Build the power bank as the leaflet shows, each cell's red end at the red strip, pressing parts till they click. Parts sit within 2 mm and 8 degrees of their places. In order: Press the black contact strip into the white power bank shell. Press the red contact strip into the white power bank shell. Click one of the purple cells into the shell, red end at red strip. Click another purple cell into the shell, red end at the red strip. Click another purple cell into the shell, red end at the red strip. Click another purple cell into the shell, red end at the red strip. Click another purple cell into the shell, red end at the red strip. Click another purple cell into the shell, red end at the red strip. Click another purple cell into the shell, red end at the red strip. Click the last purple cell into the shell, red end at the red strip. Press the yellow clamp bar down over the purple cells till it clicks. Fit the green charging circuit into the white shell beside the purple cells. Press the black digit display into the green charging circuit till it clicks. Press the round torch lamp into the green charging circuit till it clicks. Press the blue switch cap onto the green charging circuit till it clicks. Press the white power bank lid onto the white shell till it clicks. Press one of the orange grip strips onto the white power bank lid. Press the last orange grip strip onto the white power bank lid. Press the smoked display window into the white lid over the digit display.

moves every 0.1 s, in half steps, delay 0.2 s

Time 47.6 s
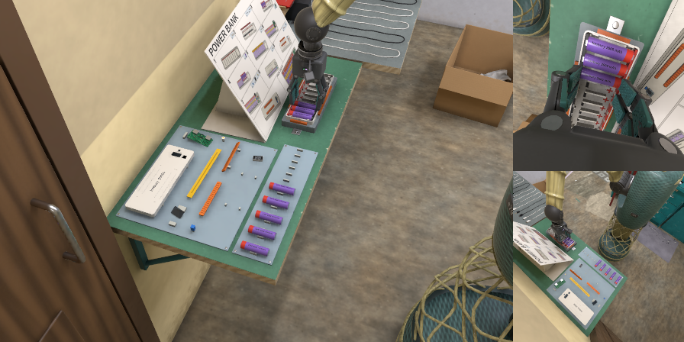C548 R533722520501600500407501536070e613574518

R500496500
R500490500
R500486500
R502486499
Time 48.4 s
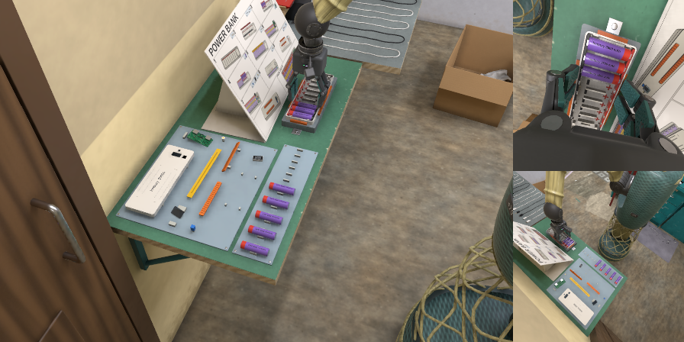C548 R533719520501600500407501536072e615573518

hold
R499500498
hold
hold
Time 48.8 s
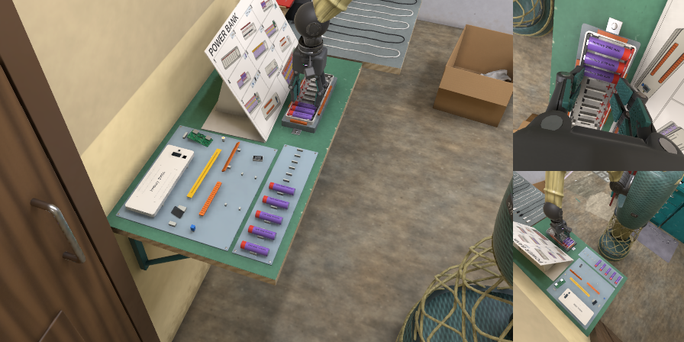C548 R533719520501600500407501536047e615573518

R502508499
R502516499
R500518500
R500520500
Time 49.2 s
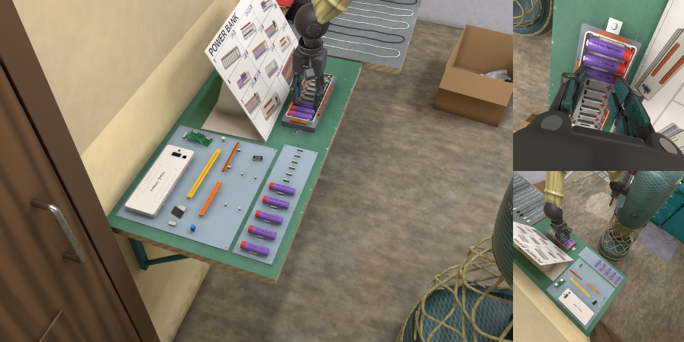C548 R533720520501600500407501536048e614573518

R500522500
hold
hold
R500502500
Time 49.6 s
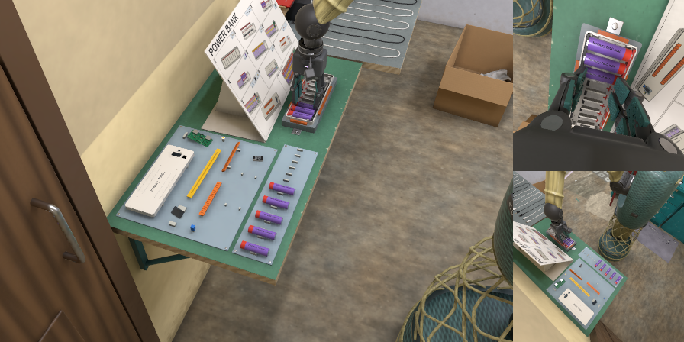C548 R533720520500600499407501536048e614573518

R498486496
R494478481
R492476458502500499528
R485486437
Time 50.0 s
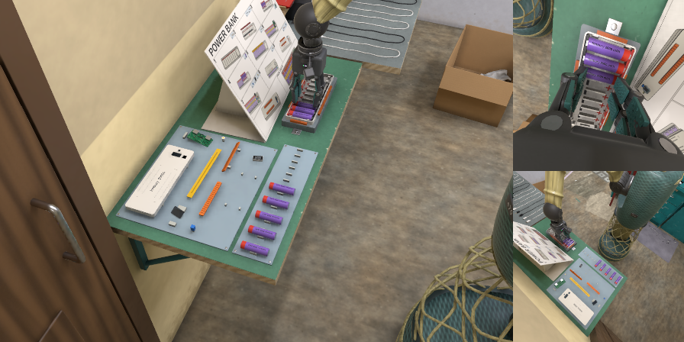C548 R533719520501600499407501536048e615573518

R479494422
R476498410500498500500
R475498402
R475500402
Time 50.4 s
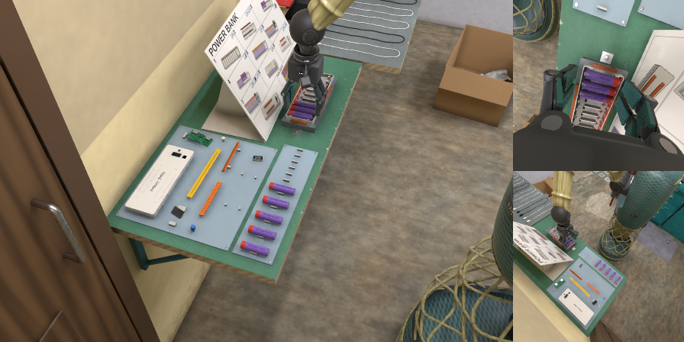C548 R529716505501600500407501536076e612570509

R475500402
R476500404
R475498402
R474500400
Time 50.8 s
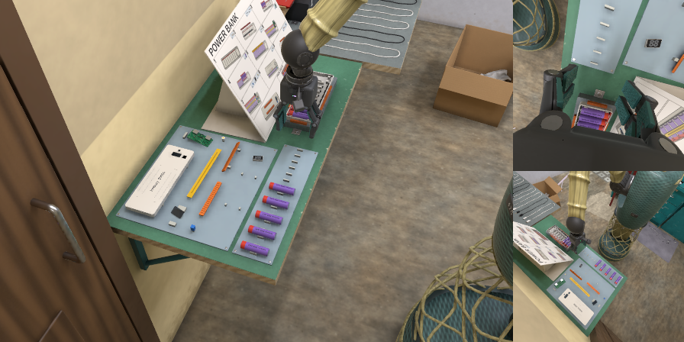C548 R524716484501600501407501536076e604569496

R475500402
R478502410498498501500
R481504417
R483510431
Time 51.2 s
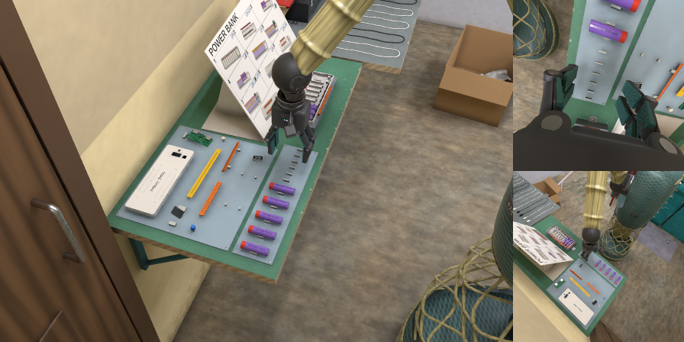C548 R518716463501600501407501536076e598570482

R485514448
R492518469
R497518488
R501512497
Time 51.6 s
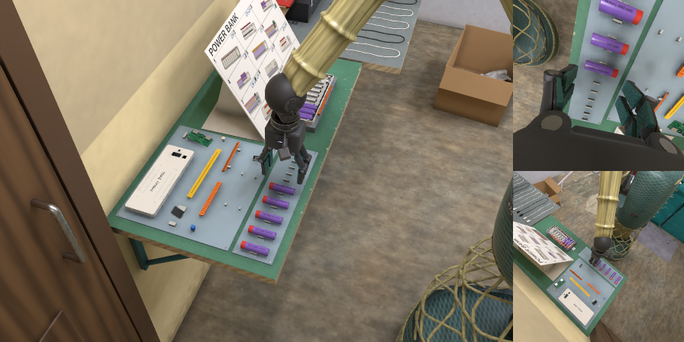C548 R514718449501600500406501535076e592572473

hold
hold
hold
R498510501
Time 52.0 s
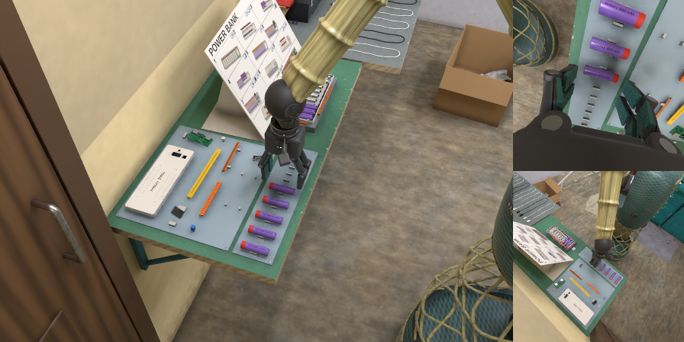C548 R514720448501600500406501535076e590573472

R496522502501502502500
R496524502
R500520500500500500500
R502514499
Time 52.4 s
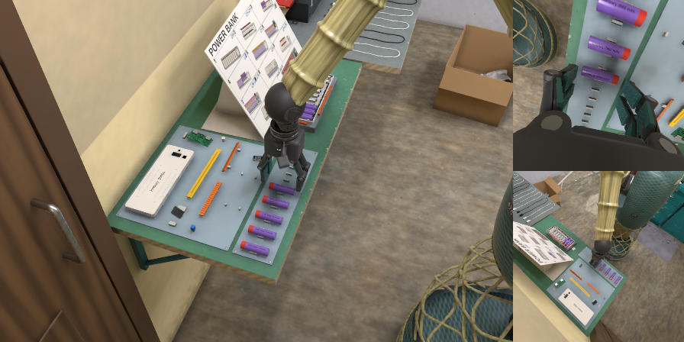C548 R514723449500600500407500536076e589574471

R500508500
R500504500
hold
R500500500500500500481
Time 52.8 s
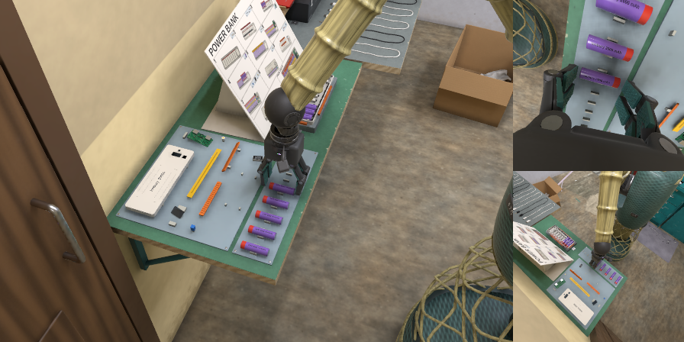C548 R514726449500600500406500535076e587575471

hold
hold
hold
hold
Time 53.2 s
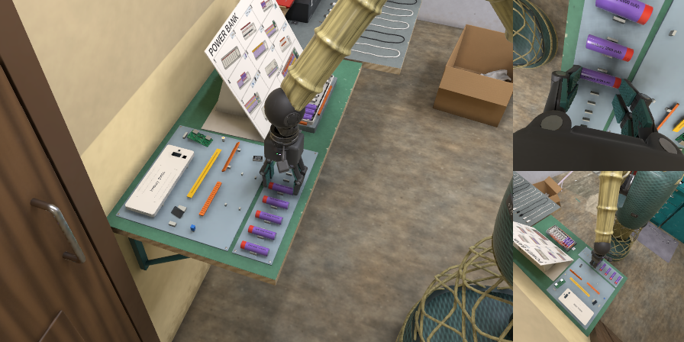C548 R514726449500600500406500535064e587576471

hold
R502490499500500500490
R503478501
R504460505
R505450513
R511452543e538474525
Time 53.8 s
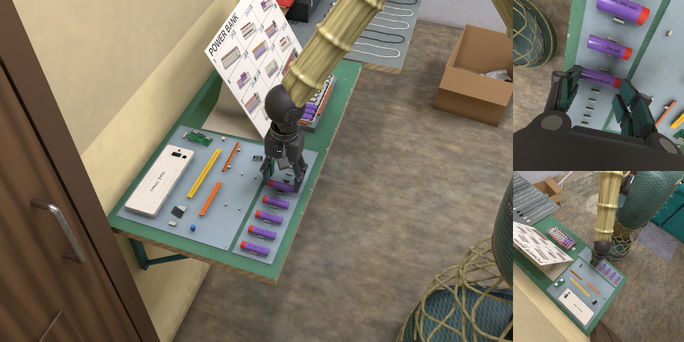C548 R514723449500600500406500535064e588574471

R519462572e542478543
R525478593e538486562
R528492605e534492566
R528500605e531496565
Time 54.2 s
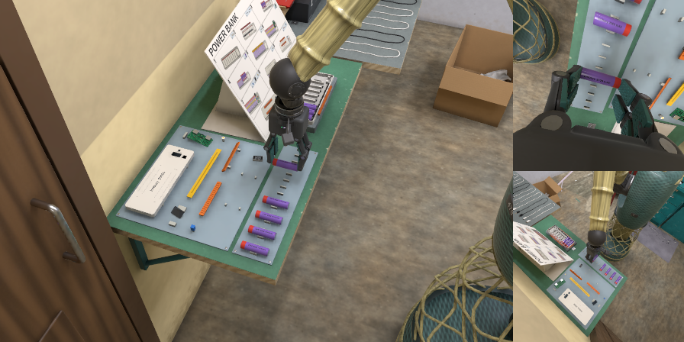C548 R517714460500600500406500535064e597569478

R527500603e530498563
R528498605e532500563
R529498607e536500561
R529500607e535504559
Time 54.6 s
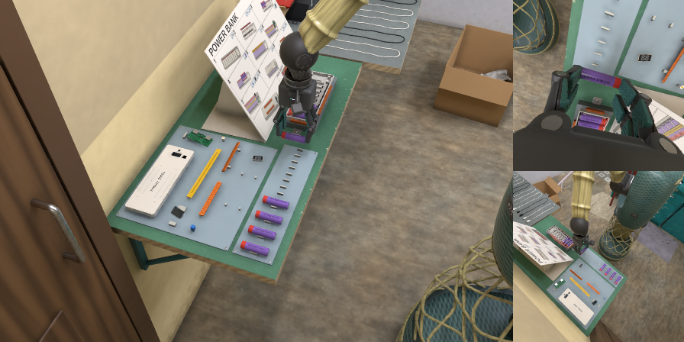C548 R524714483500600499406501535064e604568493

R527500603502502499500e535506559
R526498600
R524498596
R521500582
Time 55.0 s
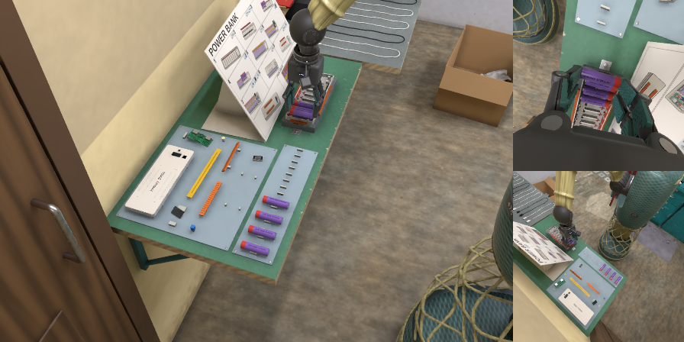C548 R530714506501600499407501536064e612569508

R518502564
R513506542
R505508524
R502506510
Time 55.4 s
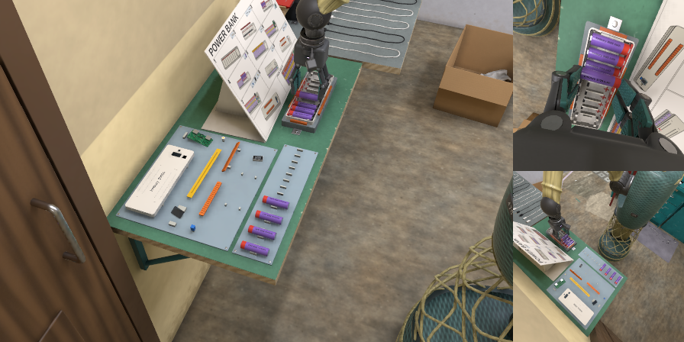C548 R535714523501600499407501536064e619571519

hold
hold
hold
R500512500
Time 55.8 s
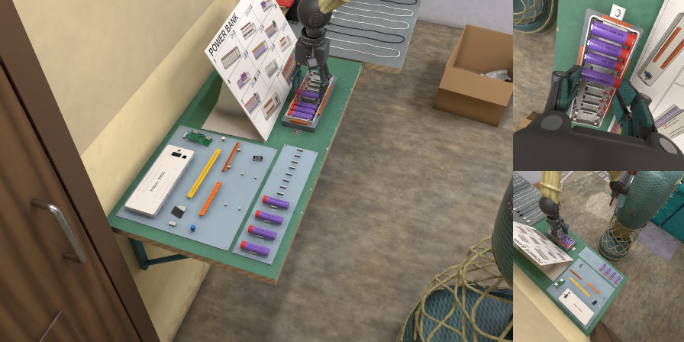C548 R535716525501600500407501536064e619572520

R500524500
R500526500
R499520498
R499512498
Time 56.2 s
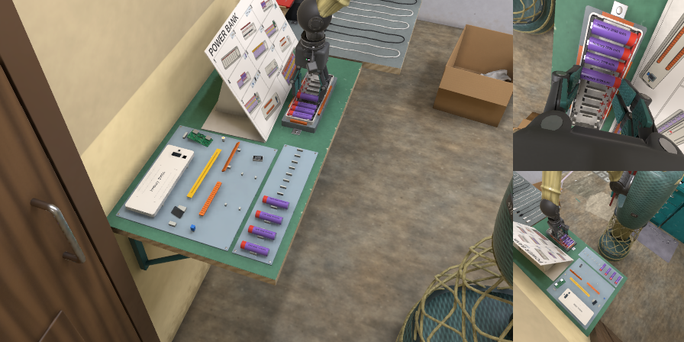C548 R535719525501600500407501536064e618573520

R499506498
R500504500
R502502499500500500510
R502500499500500500508
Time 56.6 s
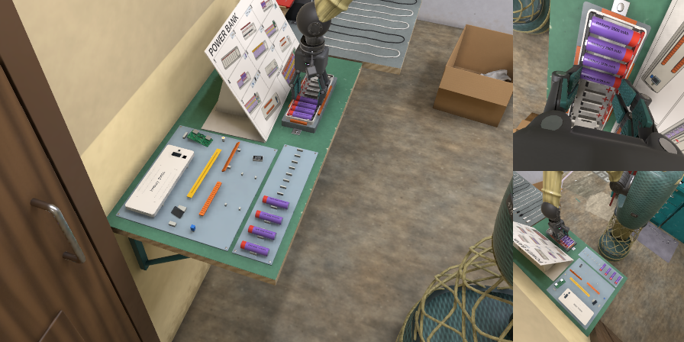C548 R535722525501600500407501536064e615574521

hold
R499498498
hold
R500492500
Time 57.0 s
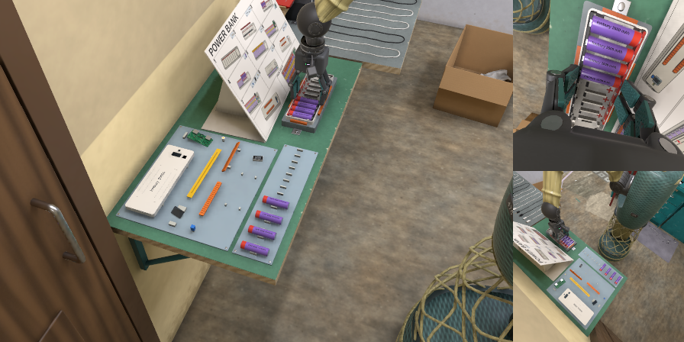C548 R535722525501600500407501536072e615574521

R500484500
R502484499
R502490499
R500494500
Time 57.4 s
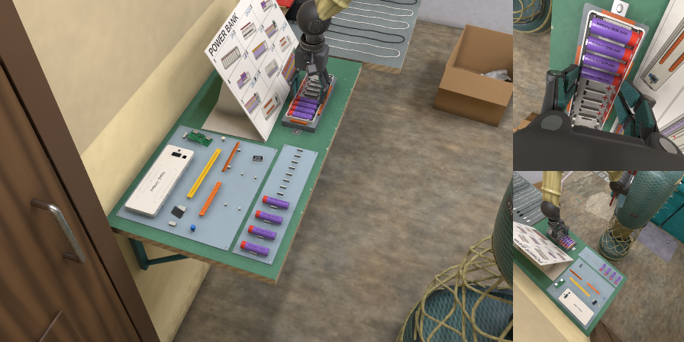C548 R535720525501600500407501536072e616574521

hold
hold
R499500498500500500476
hold
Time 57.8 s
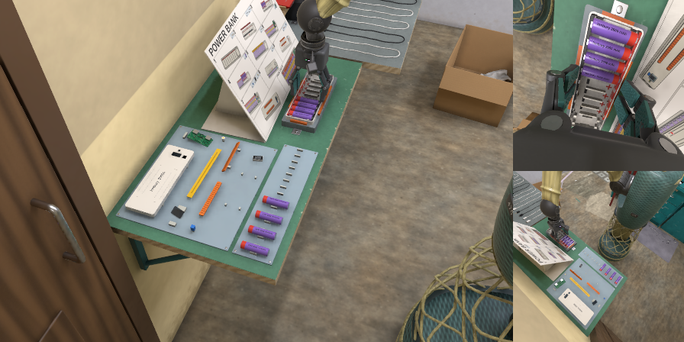C548 R535719526501600500407501536072e617573520

hold
hold
R500500500
R500508500
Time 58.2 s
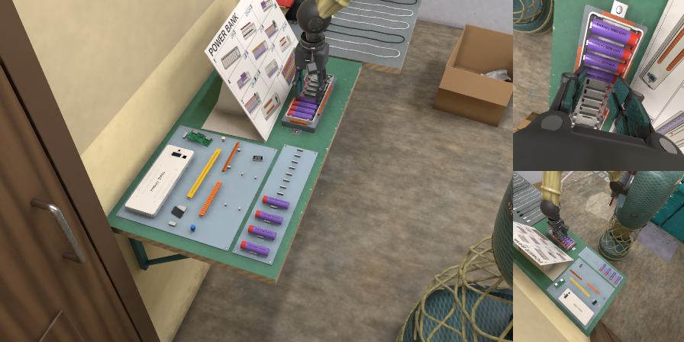C548 R535719525501600500407501536048e617573520

R500516500
R500518500
R502520499
hold
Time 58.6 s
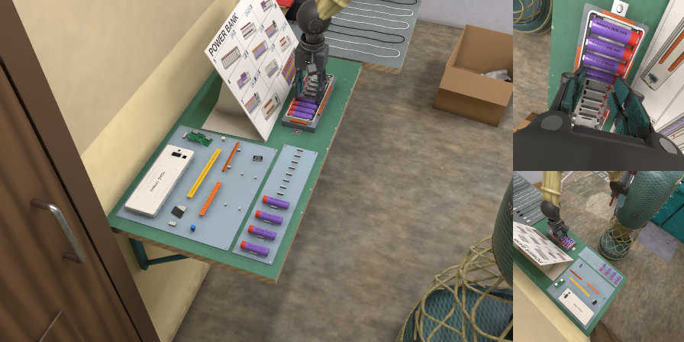C548 R535720526501600499407501536048e616574521

R500520500
hold
hold
R500502500
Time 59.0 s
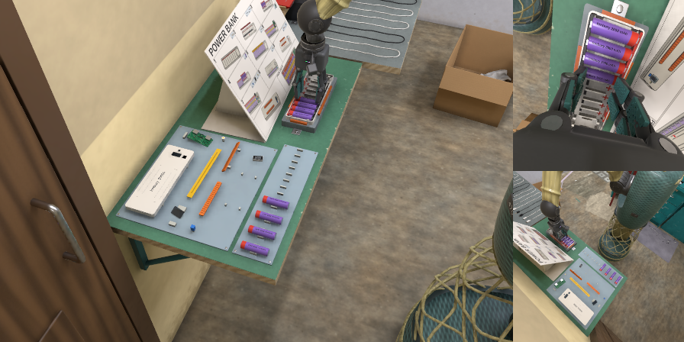C548 R535720526501600499407501536048e616574521

R500486496
R495478478
R489476457503500501528
R482486434
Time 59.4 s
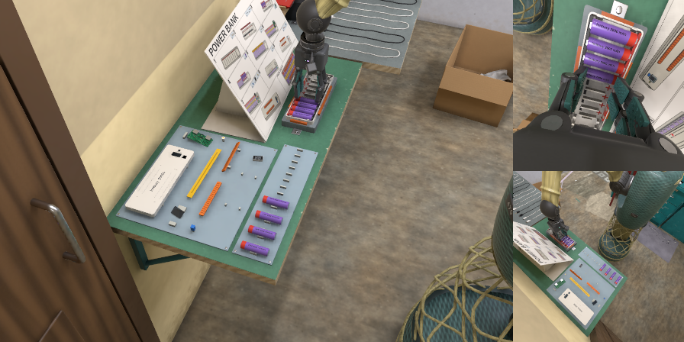C548 R535719525501600499407501536048e617573521

R477496417
R473498403
R472498399
R473500397
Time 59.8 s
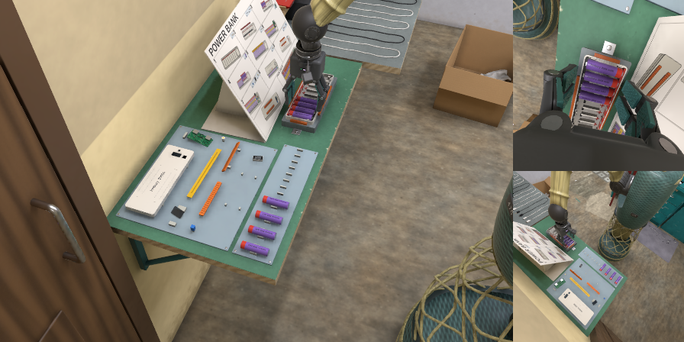C548 R530716510501600500407500536076e613570512

R471500397
R472500399498498501500
R473500397
R473500397
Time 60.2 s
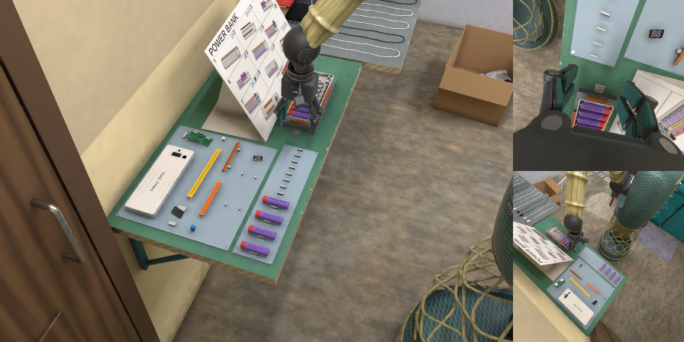C548 R524716487501600501407500536076e605569498

R471500397
R471500397
R472500399
R475500402
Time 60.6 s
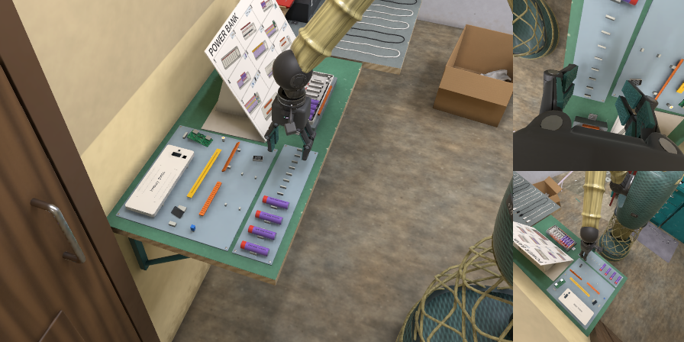C548 R518716468501600501406500535076e598569484

R474502411
R479508427
R485514443
R491520467
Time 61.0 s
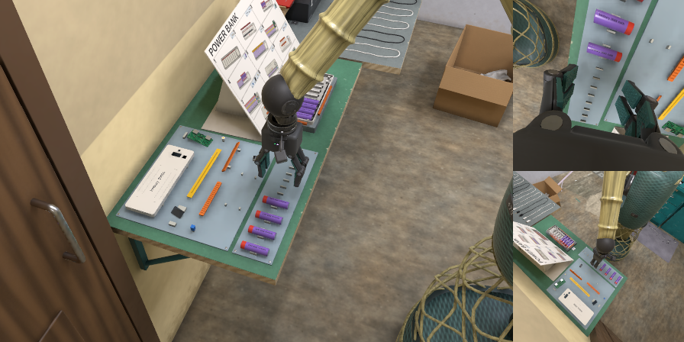C548 R512716445500600501406500535076e592571470

R496520484
hold
R500504500
hold
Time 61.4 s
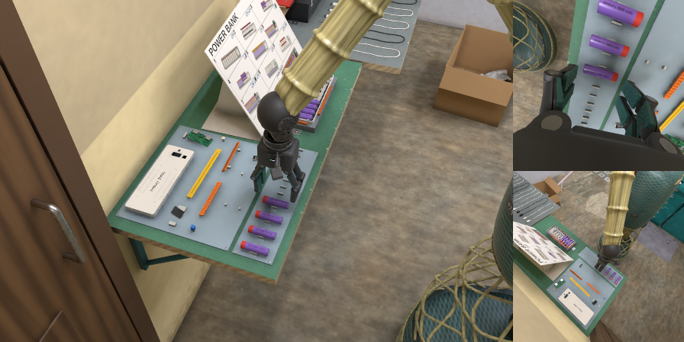C548 R510720438500600500407500536076e588574464

hold
hold
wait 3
R500512500
R500522500499500498500
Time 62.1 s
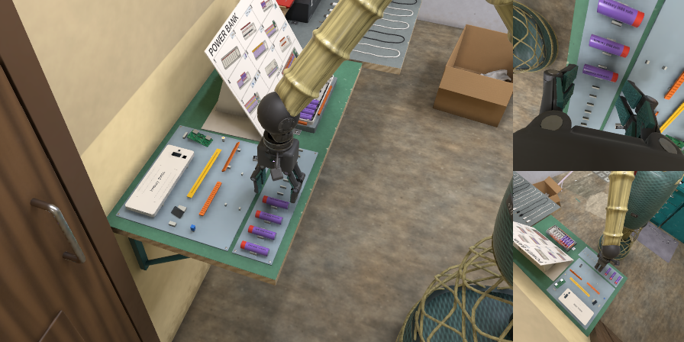C548 R510720438500600500407500535076e587575464

R500526500
R500520500
R502514499
R501508497
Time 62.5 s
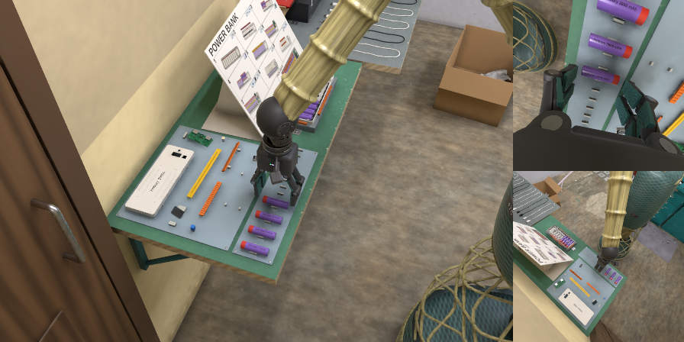C548 R510724438501600500407501535076e585577465

hold
R500500500
R500500500500500500481
R500500500
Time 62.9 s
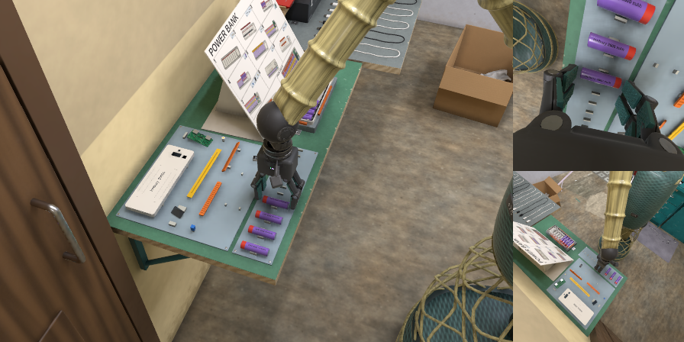C548 R510726438501600500407501535076e584578464

hold
hold
hold
hold
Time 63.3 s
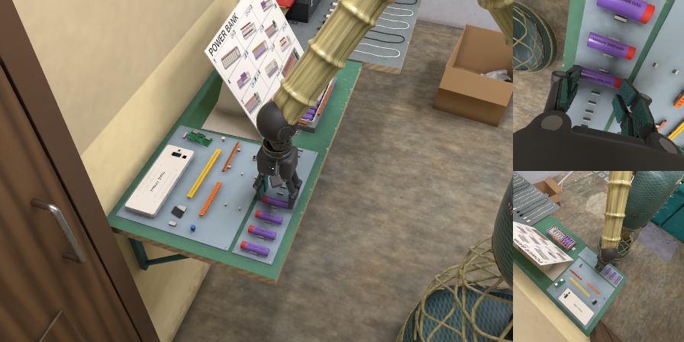C548 R510726438501600500407501535064e584578464

R500490500500500500490
R500478500
R503462503
R505452511
R511454537
